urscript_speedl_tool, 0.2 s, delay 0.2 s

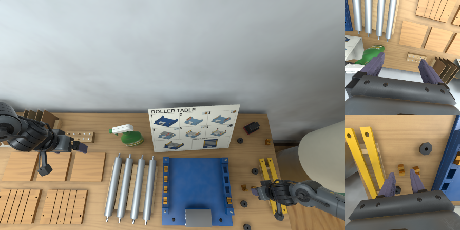R 419 897 -43, 0 100 0, -98 0 -20, 40. L -390 652 114, 0 100 0, -100 0 0, 94. Base. Head 0 69. Camera 964, 0 93 36, 100 0 0

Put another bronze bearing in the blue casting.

speedl(in_tool([0.001, -0.002, 0.000, 0.00, 0.00, 0.00]), a=5) # right
rq_move(145) # right
speedl(in_tool([0.000, 0.000, 0.000, 0.00, 0.00, 0.00]), a=5) # left
rq_move(0) # left
set_base([0.000, 0.000, 0.00])
set_head([0.00, 0.00])
